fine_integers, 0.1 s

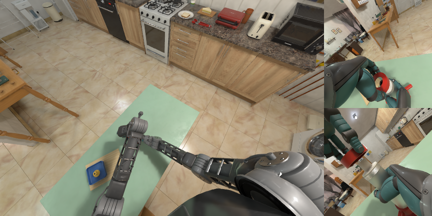R 478 113 920, 19 96 -19, 98 -19 0, 0, tips 16 41 121, 21 59 121, 4 49 122, -12 56 118. L 469 72 1035, -2 1 -100, -51 -86 0, 51, tips 15 -14 124, 25 -80 125, 6 -80 125, -10 -43 56. Base. Camera 214 -32 1740, 38 -23 -90, -51 -86 0
47834,11258,91968,-15057,-12403,-12359,0,1577,4087,12128,2148,5851,12122,418,4887,12245,-1231,5566,11829,46918,7197,103535,-30271,8230,338,5101,1495,-1381,12445,2481,-7984,12535,649,-7981,12512,-983,-4278,5571,0,0,0

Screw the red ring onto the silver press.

47825,11256,91916,-15090,-12443,-12332,0,1690,6337,11176,2053,5147,12001,463,4347,12003,-1137,5265,11771,46963,7188,102049,-30269,8185,279,3632,1878,-5319,11279,2198,-5755,12077,608,-5978,11917,-981,-4282,5564,1,-1,0
